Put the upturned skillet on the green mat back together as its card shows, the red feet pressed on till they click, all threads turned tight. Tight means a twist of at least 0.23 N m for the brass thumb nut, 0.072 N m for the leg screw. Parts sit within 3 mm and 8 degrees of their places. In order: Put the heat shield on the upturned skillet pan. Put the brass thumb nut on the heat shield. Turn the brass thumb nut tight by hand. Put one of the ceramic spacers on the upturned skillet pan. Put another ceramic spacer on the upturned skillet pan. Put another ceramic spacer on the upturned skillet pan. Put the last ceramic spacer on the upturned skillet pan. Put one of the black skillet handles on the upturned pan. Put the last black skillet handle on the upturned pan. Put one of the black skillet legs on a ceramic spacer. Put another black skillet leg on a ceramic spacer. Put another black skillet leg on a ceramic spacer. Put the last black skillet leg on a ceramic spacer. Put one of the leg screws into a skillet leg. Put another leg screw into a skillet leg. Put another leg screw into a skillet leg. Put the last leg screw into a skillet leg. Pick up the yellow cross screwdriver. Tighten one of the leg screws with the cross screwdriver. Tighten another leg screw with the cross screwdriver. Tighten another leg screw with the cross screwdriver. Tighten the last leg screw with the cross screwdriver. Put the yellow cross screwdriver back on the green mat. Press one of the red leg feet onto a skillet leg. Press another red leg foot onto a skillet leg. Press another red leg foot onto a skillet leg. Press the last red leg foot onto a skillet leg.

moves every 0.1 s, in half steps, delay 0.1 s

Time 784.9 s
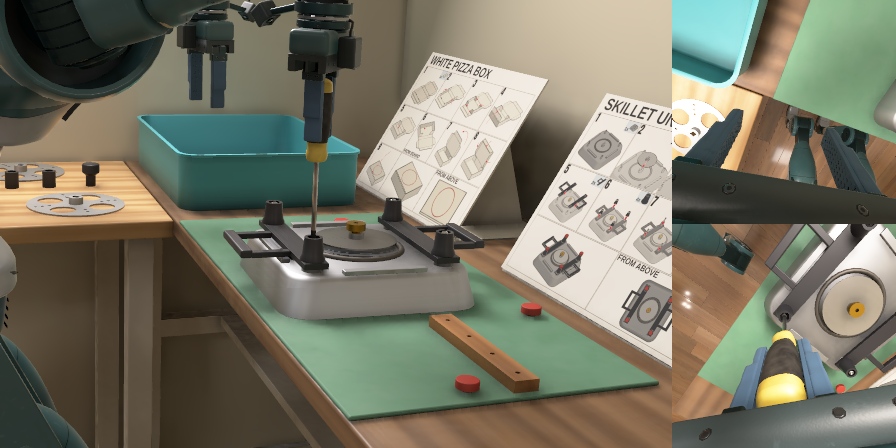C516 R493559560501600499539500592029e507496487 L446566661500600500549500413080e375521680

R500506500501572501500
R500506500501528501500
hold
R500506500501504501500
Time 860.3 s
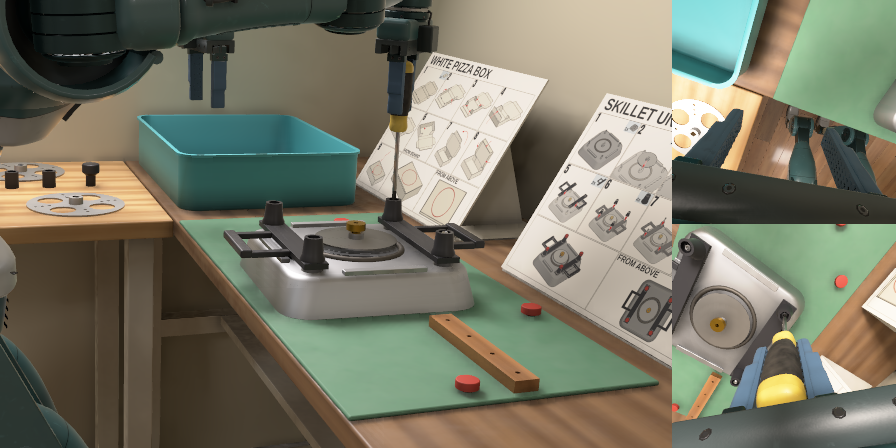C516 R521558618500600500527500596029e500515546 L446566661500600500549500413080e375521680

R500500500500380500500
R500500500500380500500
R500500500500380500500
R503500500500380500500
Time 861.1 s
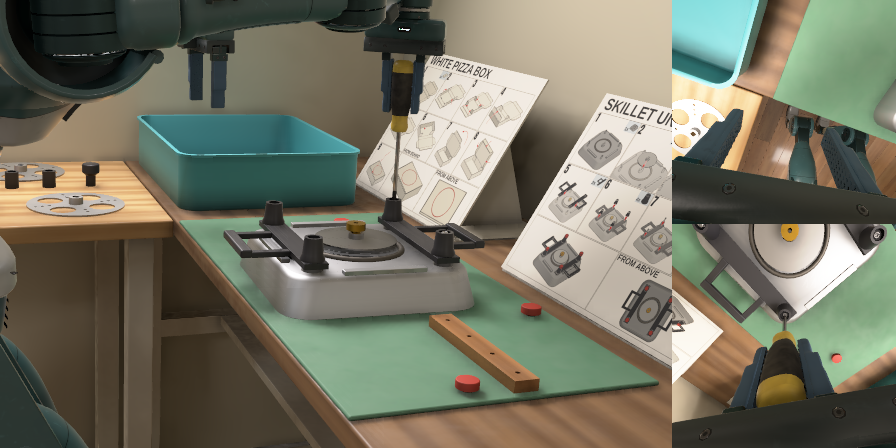C516 R521558618501600500400501505029e500514546 L446567661500600500549500413080e375521680

R500502503500380500500
R499500501500380500500
R500500500500380500500
R500500500500380500500
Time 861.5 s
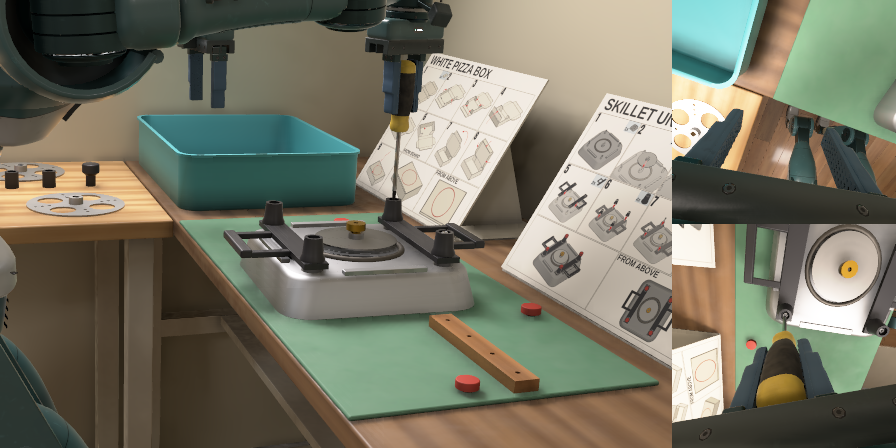C516 R521558618501600501433501426029e500514546 L446567661500600500549500413080e375521680

R499502501499380501500
R499502501499388501500
R499506501500430500500
R500510500500482500500
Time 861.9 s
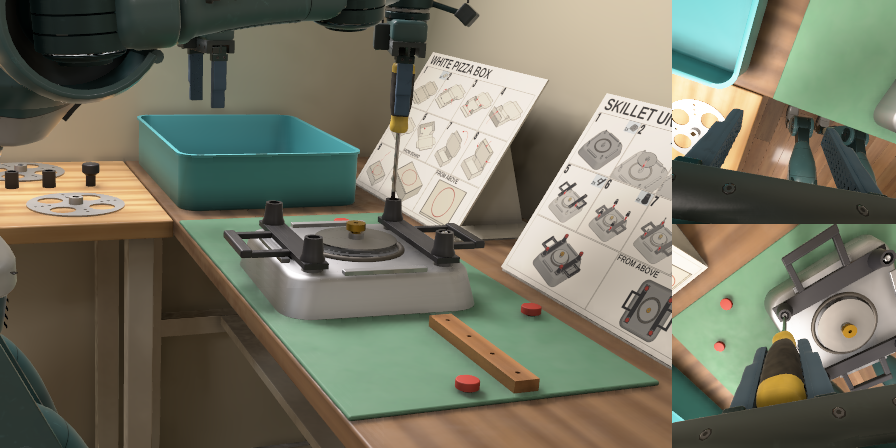C516 R521558618500600500514500401029e500514546 L446567661500600500549500413080e375521680

R500508500501544501500
R501508499501584501500
R500506500500566500500
R501506501500528500500
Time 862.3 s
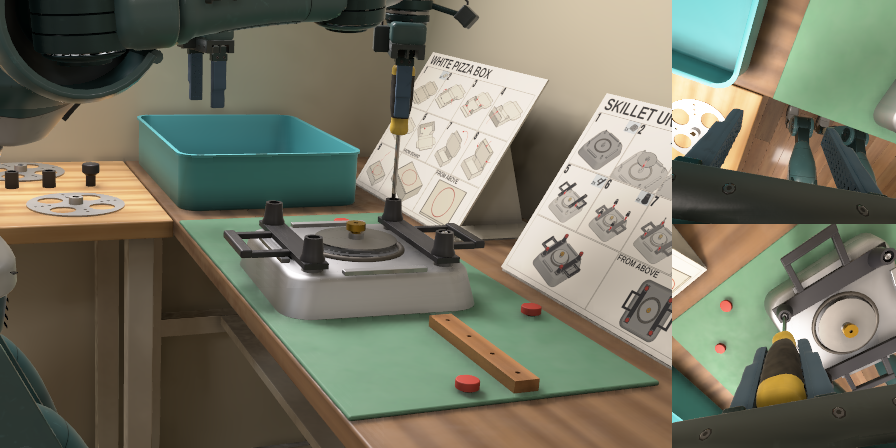C516 R521559618500600501493501400029e500514546 L446566661500600500549500413080e375521680

hold
hold
R500506500500550500500
R500506500500598500500
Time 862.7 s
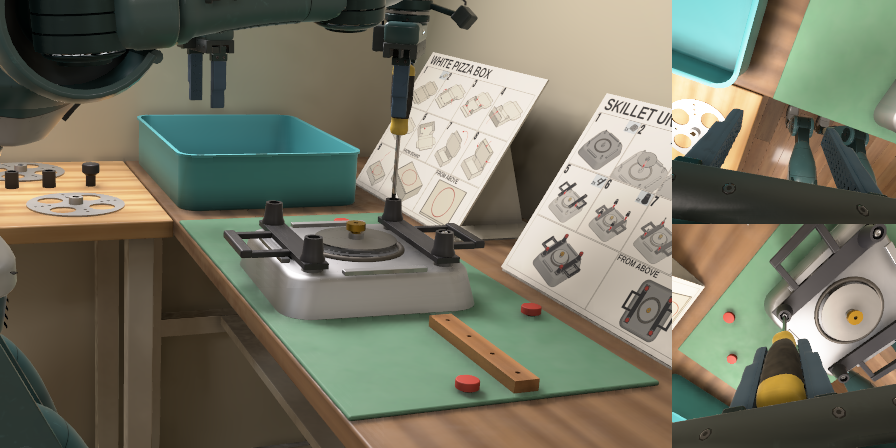C516 R521559618500600500482500402029e500514546 L446566661500600500549500413080e375521680

R501508499500618500500e503510497
R501508499501620501500e504512496
R501508499501620501500e504510496
R500508500500620500500
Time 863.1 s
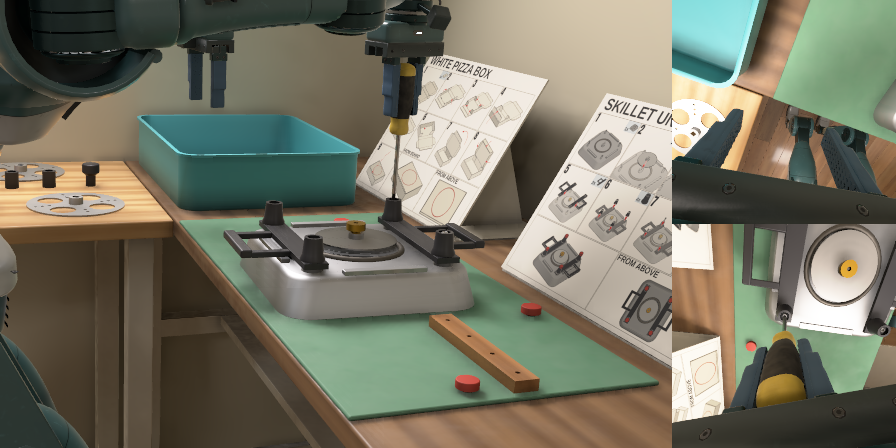C516 R521559618500600500418501443029e500515546 L446566661500600500549500413080e375521680

R500508500500620500500
R500508500500620500500
R500508500500622500500
R499508501500620500500
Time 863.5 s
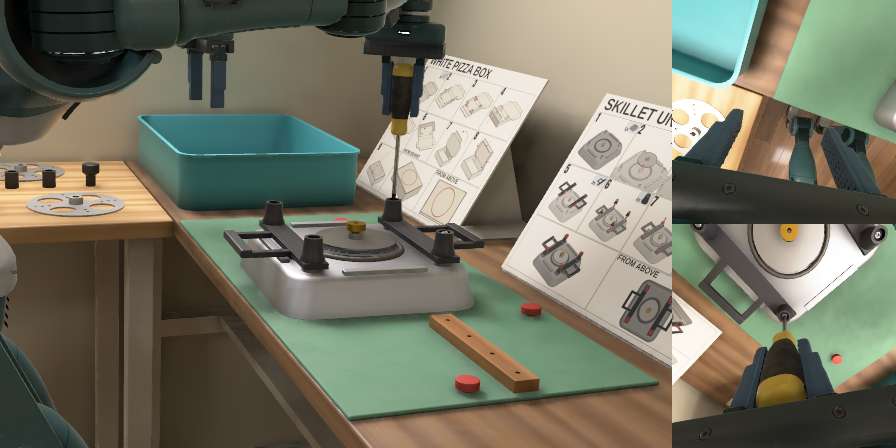C516 R521559617500600500404500527029e500516546 L446566661500600500549500413080e375521680

R499508501500620500500
R500508500500620500500
R500508500500620500500
R500508500500622500500
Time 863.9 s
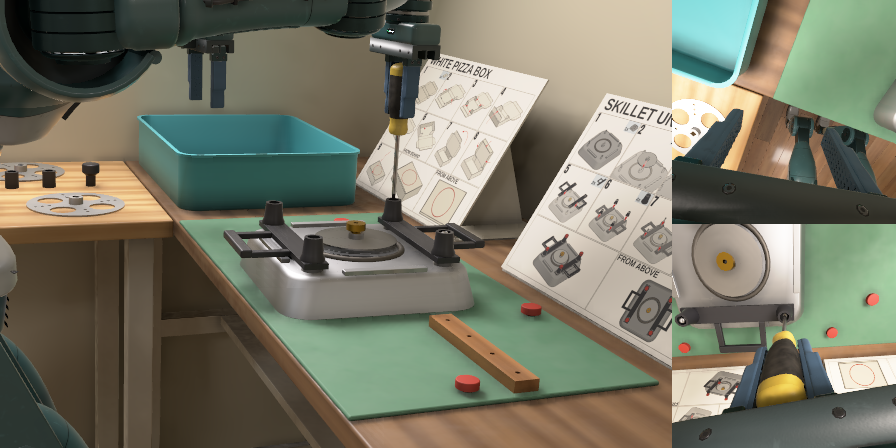C516 R521559617500600500459500591029e500516546 L446566661500600500549500413080e375521680

R500508503500622500500
R500508503500620500500
R500508503500620500500
R501508501500622500500
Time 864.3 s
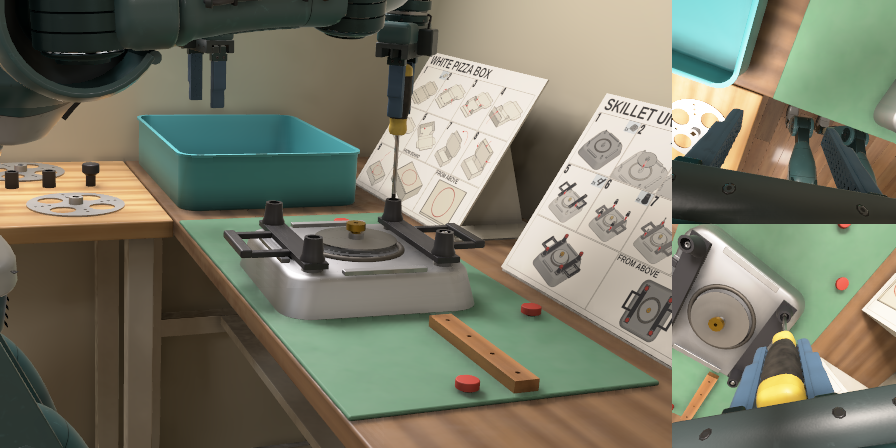C516 R521559618500600500545500589029e500516546 L446566661500600500549500413080e375521680

R501508501500622500500
R501508501500612500500
R501508501499572501500
R501508501499530501500
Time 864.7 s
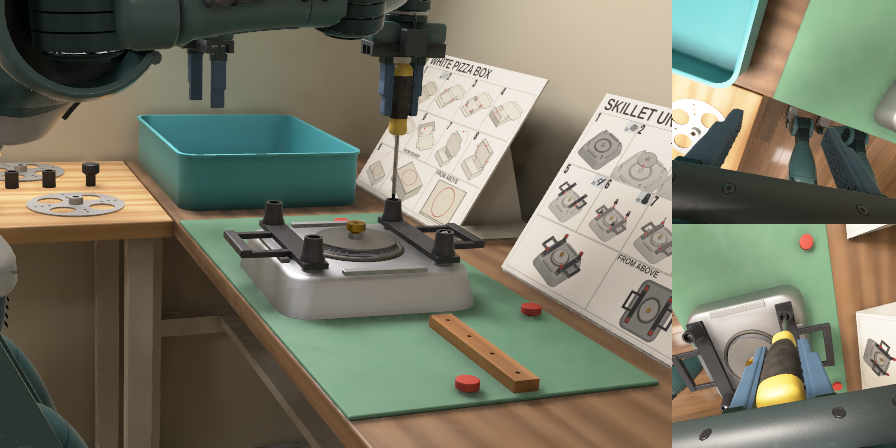C516 R521559618500600500597500525029e500516546 L446566661500600500549500413080e375521680

R500508500500508500500
hold
hold
R500498500
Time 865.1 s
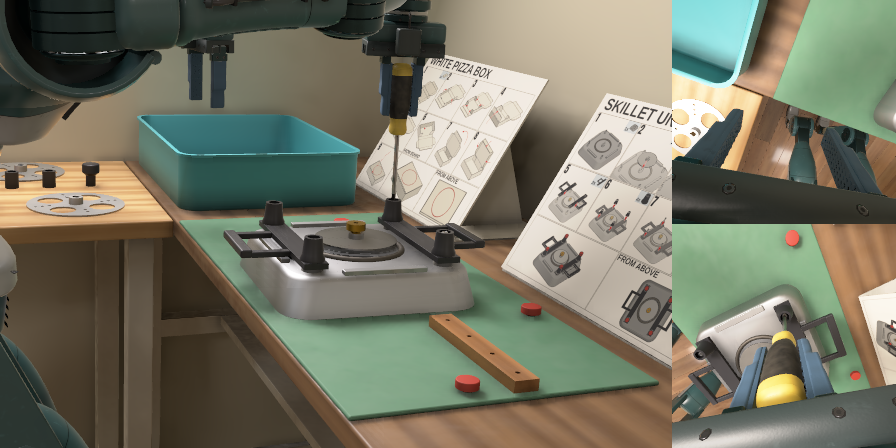C516 R521559618500600500599499513029e500516546 L446566661500600500549500413080e375521680

R500490500499494501500
R500490500500452500500
R499490499500408500500
R500500497500386500500
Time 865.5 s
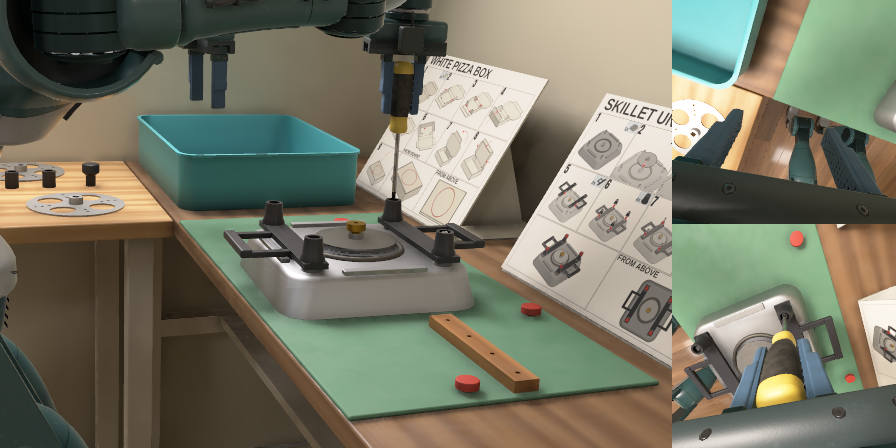C516 R521558618500600500596500527029e500515546 L447567661500600500549500413080e375521680

R501502499500382500500
R501502499500382500500
R500500500500380500500
R500502500500380500500
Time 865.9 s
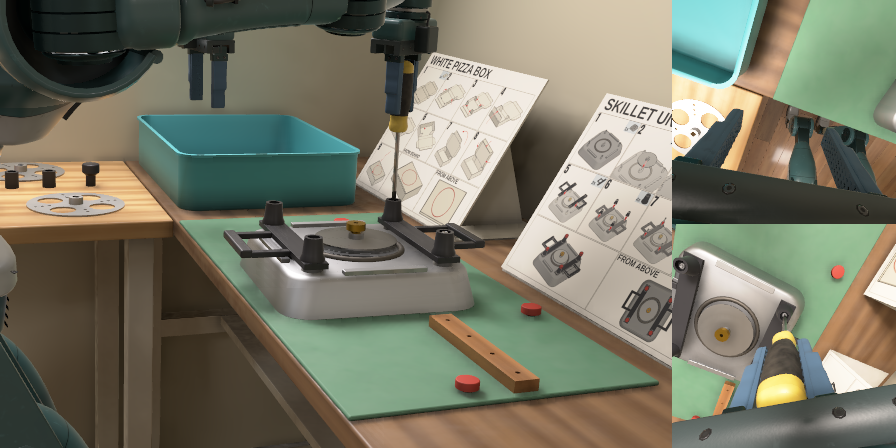C516 R521558618500600500542500591029e500515546 L447566661500600500549500413080e375521680

R501502499500390500500
R501508499500430500500
R500512500501480499500
R500510500500534500500
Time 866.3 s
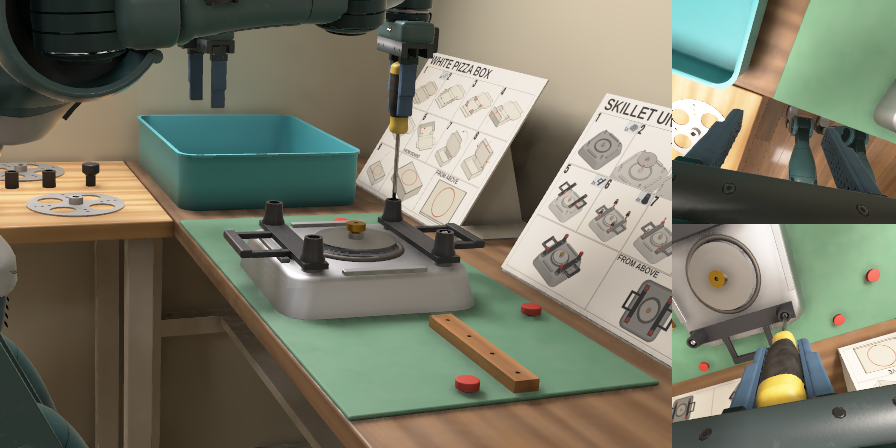C516 R521558618500600500470500595029e500515546 L446566661500600500549500413080e375521680

R501508501500572500500
R501508501500588500500
R499508501500592500500
R500508500500594500500
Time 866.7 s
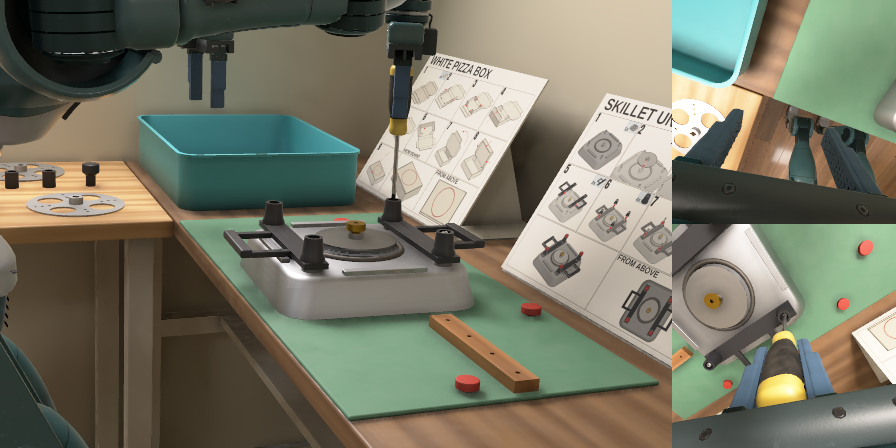C516 R521559618500600500510500599029e500515546 L446566661500600500549500413080e375521680

R501508501500588500500e500510503
R501508501500556500500e500510503
Re500510500
R500508500500508500500
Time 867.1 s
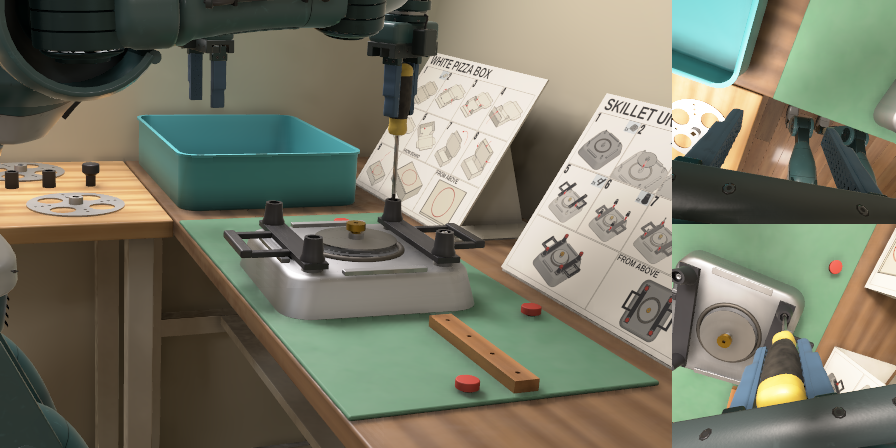C516 R521559618500600500561500579029e500516546 L446566661500600500549500413080e375520680

hold
hold
R503506500499494501500
R503500500499488501500
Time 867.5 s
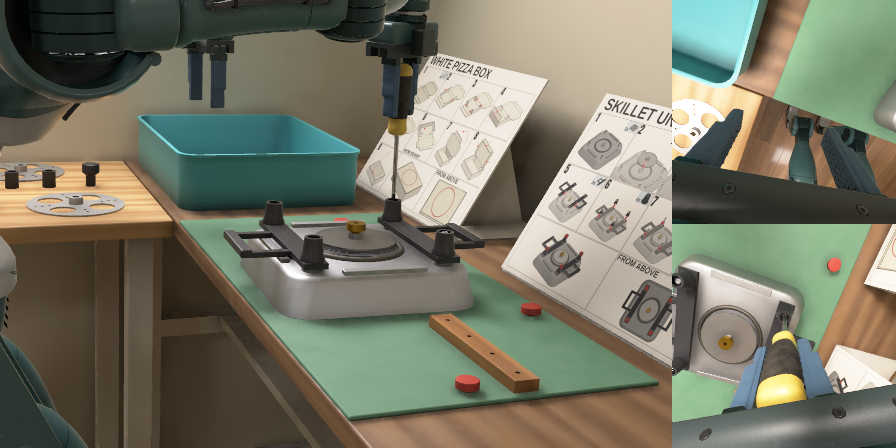C516 R520559618501600500563499578029e500517546 L446566661500600500549500413080e375521680

R501480499500488500500
R501458496500486500500
R506452481500450500500
R512466467500410500500
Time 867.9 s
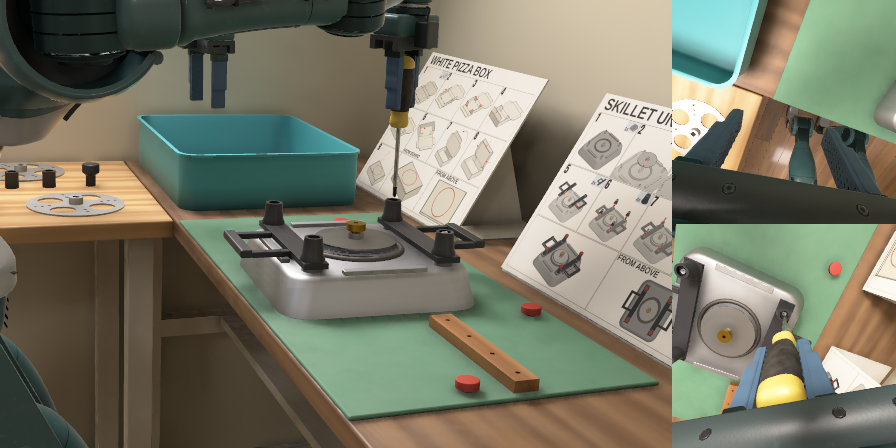C516 R521555617500600500555500584029e500514546 L447567661500600500549500413080e375521680

R513480463500390500500
R513490466500386500500
R512494470500386500500
R512496470500386500500
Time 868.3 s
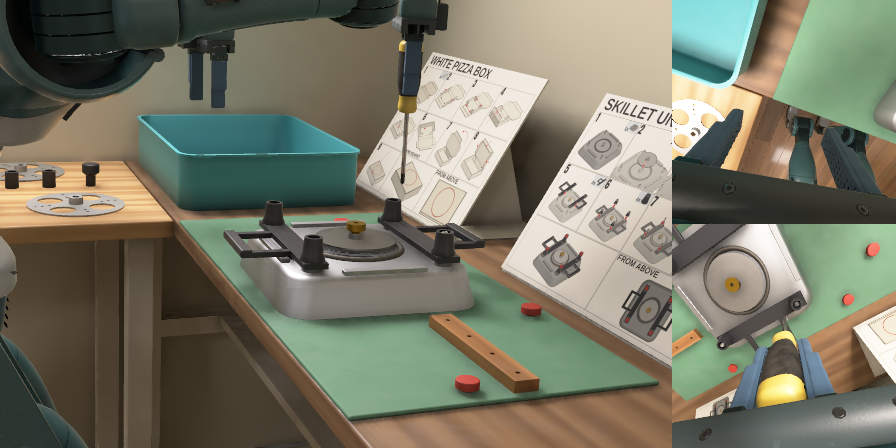C516 R523550610501600500483500599029e504512539 L447566661500600500549500413080e375521680

R510496469500386500500
R510498469500384500500
R510498469500384500500
R513500468500386500500
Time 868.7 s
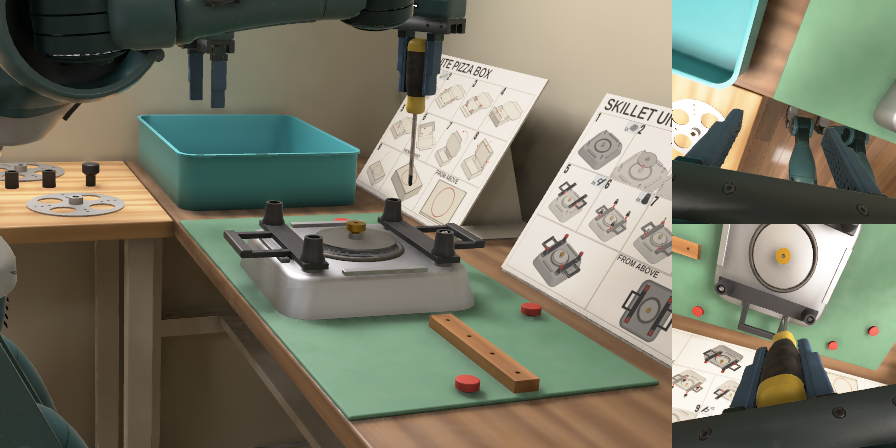C516 R526549604501600500415500552029e507512532 L446566661500600500549500413080e375521680

R513500468500386500500
R510500469499386501500
R510500469499386501500
R510500469500384500500
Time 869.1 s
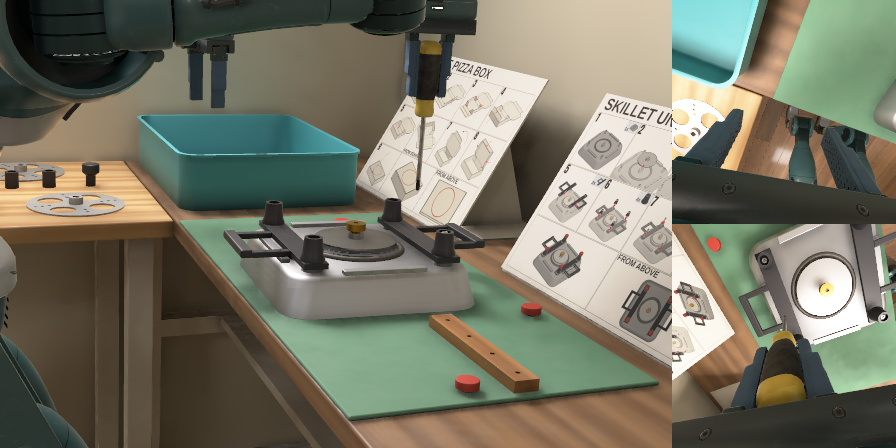C516 R528549597500600501404501471029e510513525 L446567661500600500549500413080e375521680

R510500469500384500500
R512500470500386500500e506488470
R512502470500386500500e506488470
R510500469500386500500e504496466
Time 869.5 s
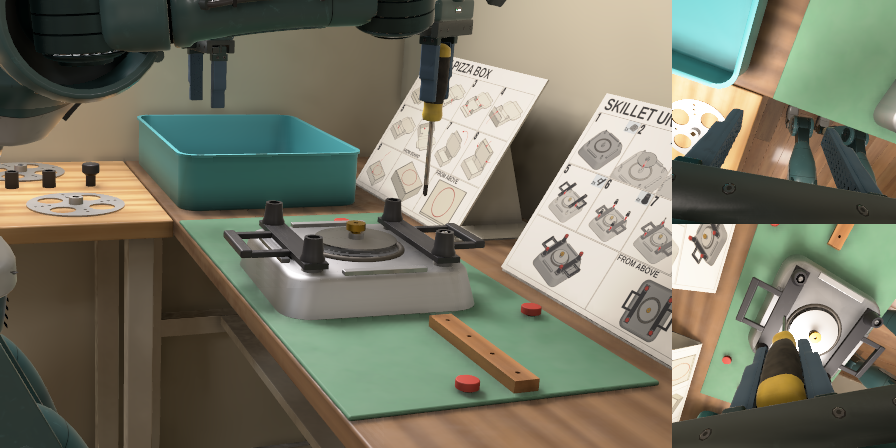C516 R531549590500600501460501408029e511512519 L446567661500600500549500413080e375521680

R512502467500384500500
R513502468500386500500
R513504466499386499500
R514508461499392499500
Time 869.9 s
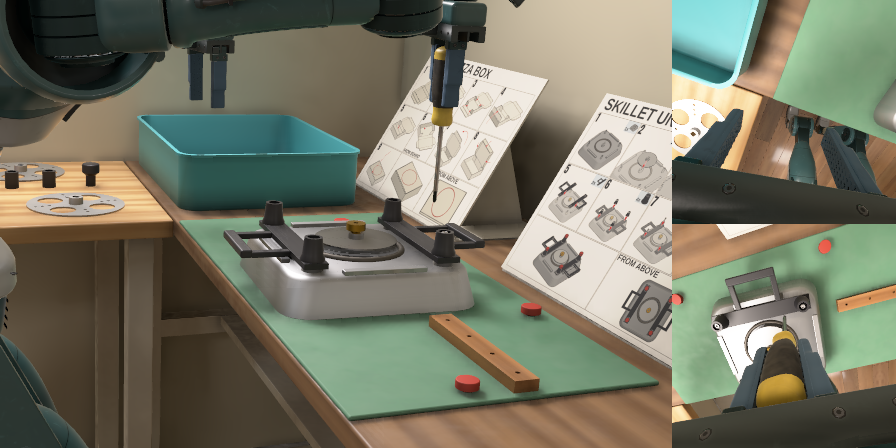C516 R533549583500600501543501409029e512512512 L446567661500600500549500413080e375521680

R512514467500426500500
R509518476499464501500
R504512487500486500500
R501504496500496500500
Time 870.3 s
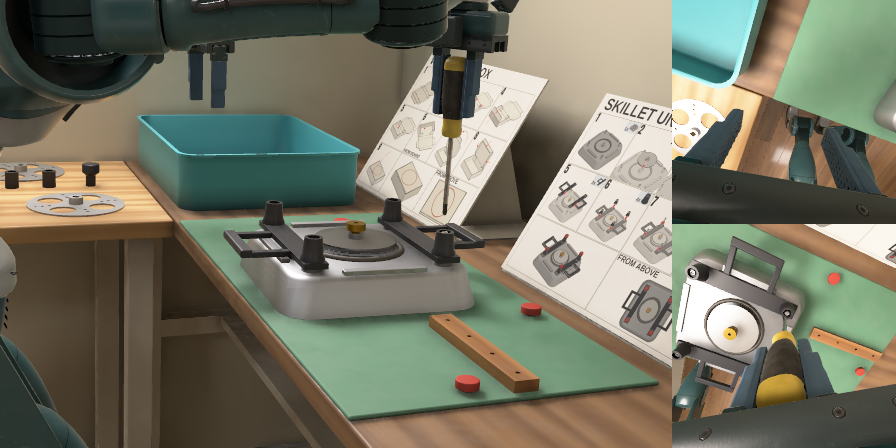C516 R536552576500600500584500446029e513514506 L447566661500600500549500413080e375521680

hold
hold
R500510500
R499520501
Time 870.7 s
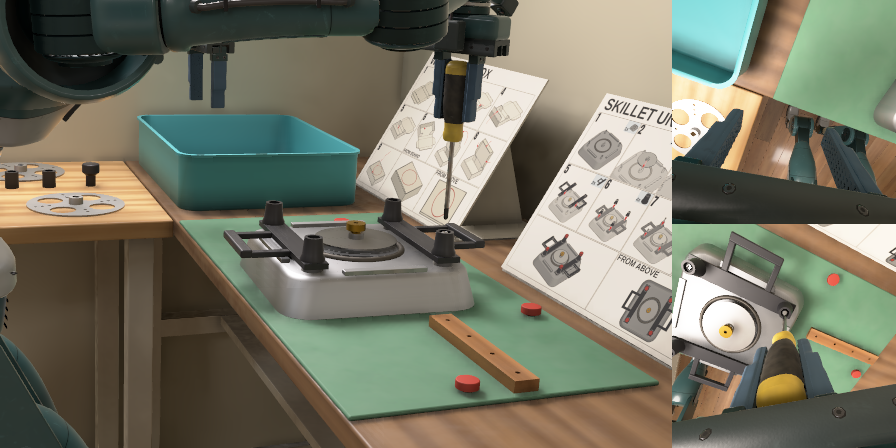C516 R536553576500600500585500447029e513515505 L446567661500600500549500413080e375521680

R500524500
R500520500
R500514500
R500510500500506500500
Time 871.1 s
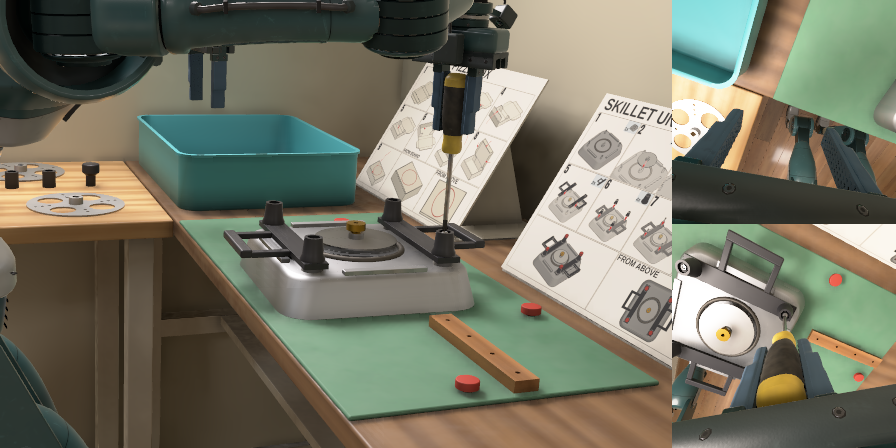C516 R536557576500600500585500447029e513517505 L446567661500600500549500413080e375521680

R500508500500548500500
R500508500500592500500
R500508500501614501500
R501508499501618501500
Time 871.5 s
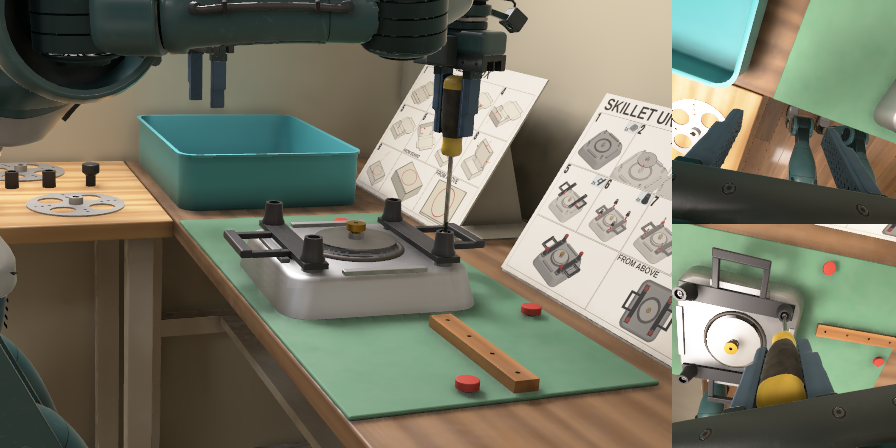C516 R536557576501600500563500422029e513517505 L446566661500600500549500413080e375521680

R500506500501618501500
R500506500500620500500
R500506500499618501500
R500506500501620501500
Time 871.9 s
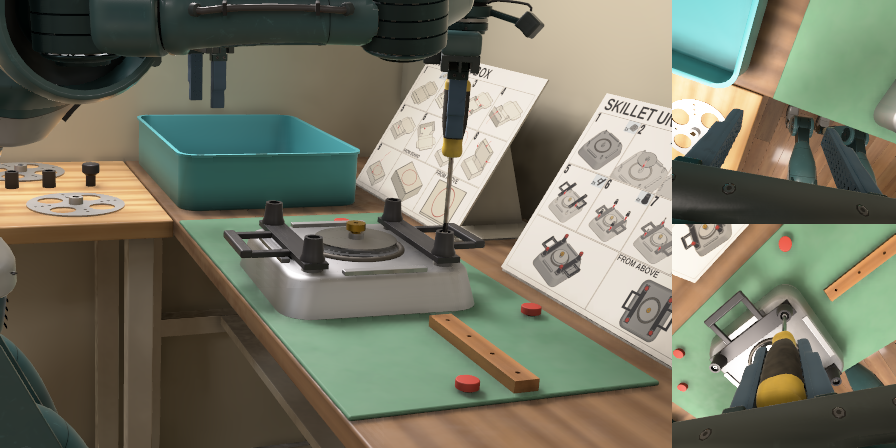C516 R536558575501600500480501402029e513517504 L446567661500600500549500413080e375521680

R500506500501620501500
R500506500501618501500e500498497
R500506500501618501500
R499506499500618500500
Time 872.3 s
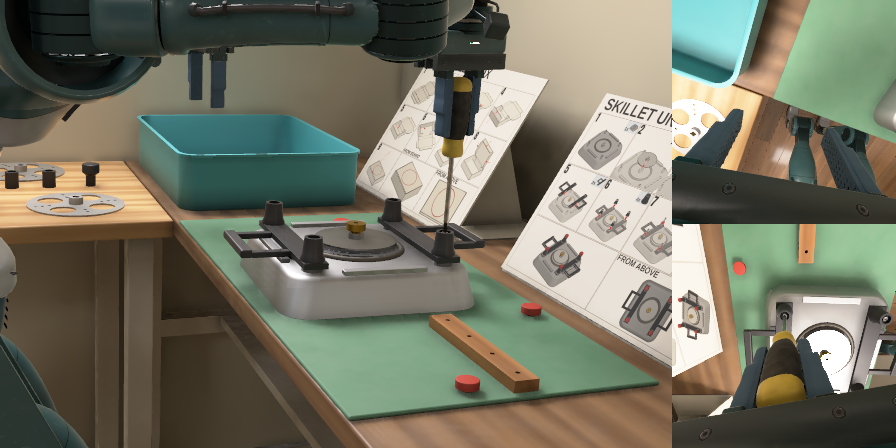C516 R536558575501600500412501453029e513517504 L446566661500600500549500413080e375521680

R499506499500620500500
R500506500500618500500
R500506500500618500500
R499506501500618500500
